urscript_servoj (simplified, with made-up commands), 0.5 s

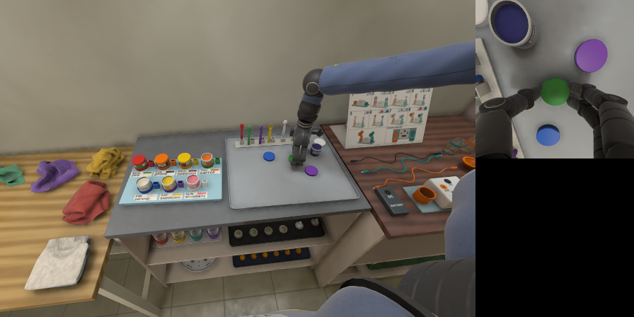R joints 104 57 -125 103 -66 2 -24, 710 -461 32, -1 1 -100, -93 37 1, 48, tips 0 -36 176, 15 34 178, -15 34 178. Torso joints 762. Base. Head -15 46. Camera 134 -29 719, 67 -18 -72, -26 -97 0
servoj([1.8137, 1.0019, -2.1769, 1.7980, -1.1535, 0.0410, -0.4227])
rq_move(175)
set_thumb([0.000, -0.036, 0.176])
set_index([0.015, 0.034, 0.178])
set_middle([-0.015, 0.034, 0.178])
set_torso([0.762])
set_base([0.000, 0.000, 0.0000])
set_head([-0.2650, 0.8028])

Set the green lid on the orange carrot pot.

servoj([1.8940, 0.9925, -2.1655, 1.8362, -1.2150, 0.0886, -0.4042])
rq_move(200)
set_thumb([0.000, -0.032, 0.176])
set_index([0.015, 0.032, 0.177])
set_middle([-0.015, 0.031, 0.177])
set_base([0.000, 0.000, 0.0001])
